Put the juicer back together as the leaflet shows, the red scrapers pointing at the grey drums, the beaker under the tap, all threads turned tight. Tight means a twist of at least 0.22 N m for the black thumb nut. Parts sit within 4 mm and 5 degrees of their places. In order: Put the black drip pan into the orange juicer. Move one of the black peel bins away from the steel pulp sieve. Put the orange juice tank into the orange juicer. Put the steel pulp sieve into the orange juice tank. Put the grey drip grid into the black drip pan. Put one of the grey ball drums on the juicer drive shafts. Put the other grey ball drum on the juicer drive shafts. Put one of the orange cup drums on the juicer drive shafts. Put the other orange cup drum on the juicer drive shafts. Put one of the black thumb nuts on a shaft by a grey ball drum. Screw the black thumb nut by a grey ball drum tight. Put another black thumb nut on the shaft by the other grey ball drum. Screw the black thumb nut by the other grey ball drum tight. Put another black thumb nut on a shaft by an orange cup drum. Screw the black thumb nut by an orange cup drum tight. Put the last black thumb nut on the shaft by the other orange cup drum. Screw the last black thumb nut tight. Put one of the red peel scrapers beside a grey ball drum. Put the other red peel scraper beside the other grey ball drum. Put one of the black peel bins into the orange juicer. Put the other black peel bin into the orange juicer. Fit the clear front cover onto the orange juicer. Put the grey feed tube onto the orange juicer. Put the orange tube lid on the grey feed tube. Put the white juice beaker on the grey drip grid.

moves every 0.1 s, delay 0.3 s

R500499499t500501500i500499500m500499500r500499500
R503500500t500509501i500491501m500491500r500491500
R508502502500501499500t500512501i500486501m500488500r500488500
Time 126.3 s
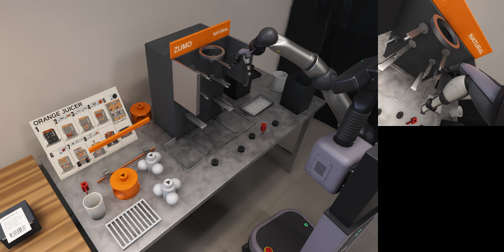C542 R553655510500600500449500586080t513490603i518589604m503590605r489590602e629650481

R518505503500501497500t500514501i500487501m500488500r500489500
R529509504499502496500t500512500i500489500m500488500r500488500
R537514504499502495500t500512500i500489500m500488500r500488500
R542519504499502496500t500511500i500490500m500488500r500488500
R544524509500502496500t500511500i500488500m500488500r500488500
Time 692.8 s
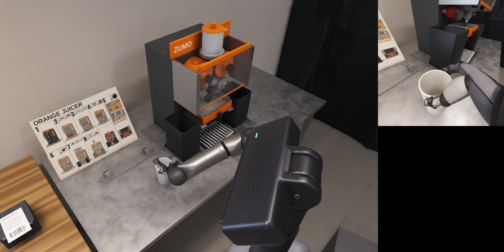C542 R472732442441573534554505584066t513502605i520581605m505580605r491536547e553672419

R562494536501507500500
R561494537502507500500
R561493538502507500500
R560494540502507500500
R558494542502506501500
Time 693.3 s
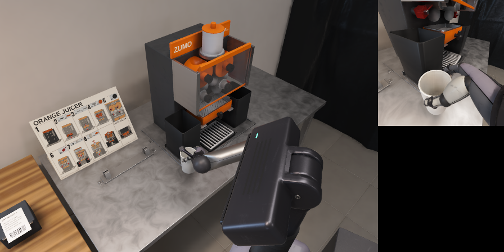C542 R498731456444573540562504579066t513502605i520581605m505580605r491536547e577673414

R556495544502506501500
R555497546503506501500
R553499547503506501500
R550502548503506501500
R546504547503505501500
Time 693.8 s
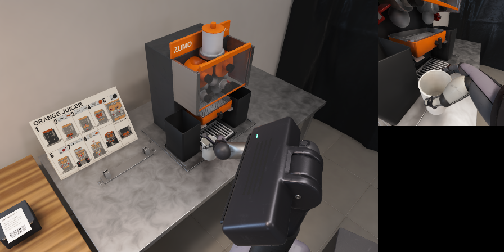C542 R522729473447571546569503573066t513502605i520581605m505580605r491536547e593674405

R535505539502504501500
R524504529502503501500
R513502517
hold
hold
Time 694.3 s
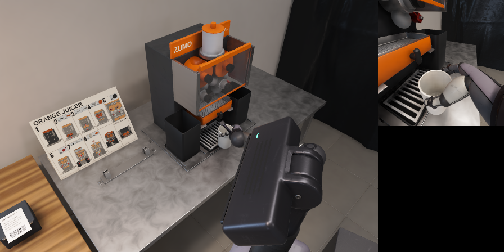C542 R542730493450569552574502568066t513502605i520581605m505580605r491536547e596675402

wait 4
R499499499
R498500499
hold
hold
hold
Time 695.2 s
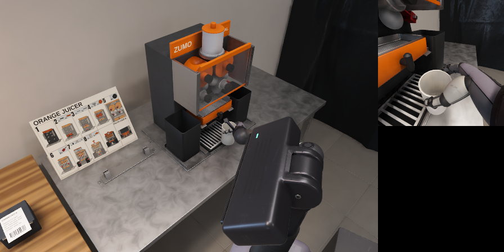C542 R546731497450568554575502566066t513502605i520581605m505580605r491536547e595675403

R496499503
R492499507
R485500514
R480501520
R476501524499501499500
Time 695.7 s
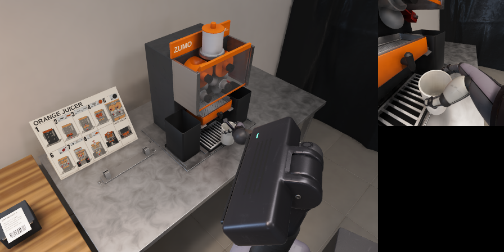C542 R545731498450568554575502566066t513502605i520581605m505580605r491536547e594675404

R476501524t501516500i499492501
R480500520
R485500514
hold
hold
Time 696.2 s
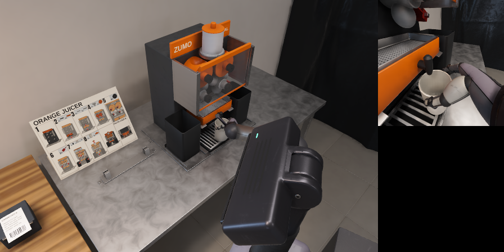C542 R537732506451569554575502566066t513502605i520581605m505580605r491536547e584673411

R499499500
hold
hold
hold
R500501499
R500503499501500500500
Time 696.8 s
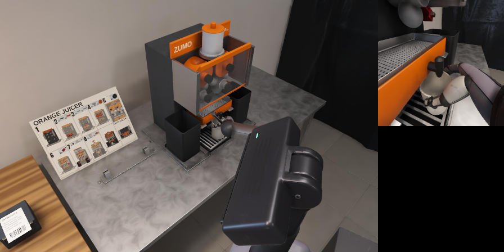C542 R534732509451569554575502566066t513502605i520581605m505580605r491536547e578673414

R500506499
R500506499
R500507499
R500506499
R500504499
hold
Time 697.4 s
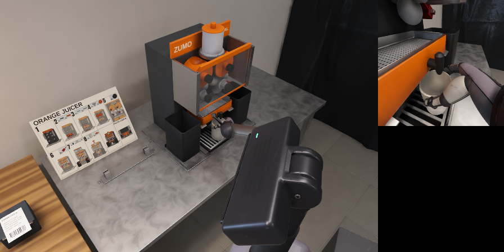C542 R534734509451568554575501566066t513502605i520581605m505580605r491536547e577673414

R500499499
hold
hold
hold
hold
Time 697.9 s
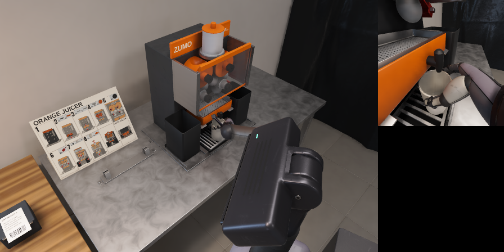C542 R534735509451568554575501566066t513502605i520581605m506580605r491536547e576673414

hold
R499499499t500509500i499495501m500496500
Rt500501500i500499500m500499500
Rt500499500i500501500m500501500
Rt500498500i500503500m500503500
Rt500497500i500504500m500504500
Rt500492499i500506499m500507500r500499502
Rt500491499m500506500r500499504
Rr500498505
Rr500499505
Rr500499504
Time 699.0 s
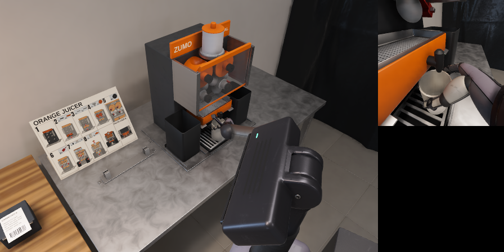C542 R534735509451568554575501566077t513496604i520586605m506585605r491536547e577673414

Rr500500503
hold
R501498498
R503496496
R507492492
R513487485
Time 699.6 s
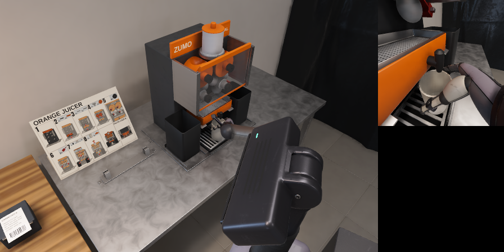C542 R534735509451568554575501566080t513489603i520589604m506589605r492534555e577673414

R519482478
R525480471
R526481469
R522485474
R514490482
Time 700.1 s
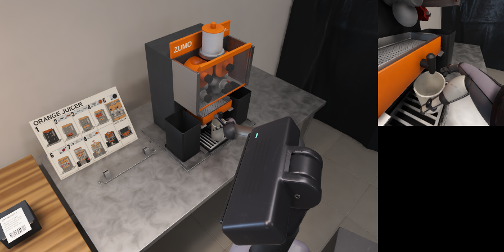C542 R538732505451569554575501566080t513489603i520589604m506589605r491534555e584674411

R507494490
hold
hold
hold
hold
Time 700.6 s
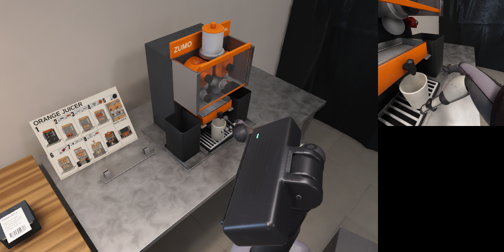C542 R546727496451568554575501566080t513489603i520589604m506589605r491534555e596676402

R503496496
R508493491
R515486482
R521481475
R525476471
R527474469
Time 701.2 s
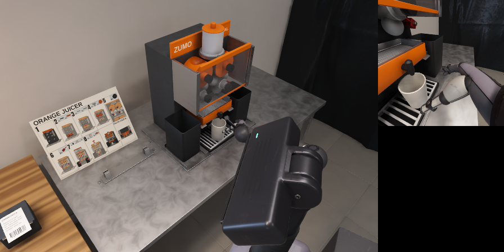C542 R547726495451568554575501566080t513489603i520589604m506589605r491534555e598676401

R526474469
R524476470
R520480476
R514486483
R508491490
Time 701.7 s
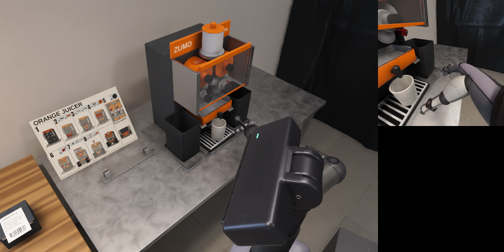C542 R557717484451568554575501566080t513489603i520589604m506589605r491534555e609677388

hold
hold
hold
hold
hold
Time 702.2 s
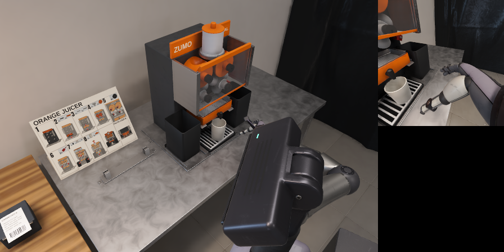C542 R563711477451568554575501566080t513489603i520589604m506589605r491534555e614677379

hold
hold
hold
hold
hold
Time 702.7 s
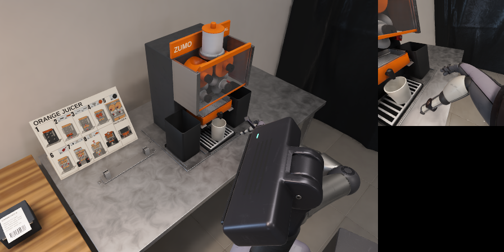C542 R563711477451568554575501566080t513489603i520589604m506589605r491534555e614677379

hold
hold
hold
hold
hold
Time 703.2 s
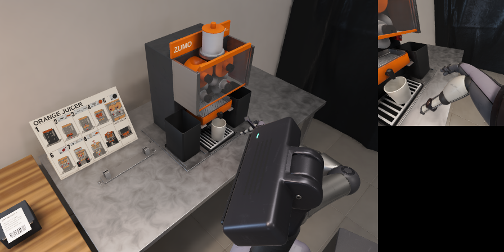C542 R563711477451568554575501566080t513489603i520589604m506589605r491534555e614677379

done
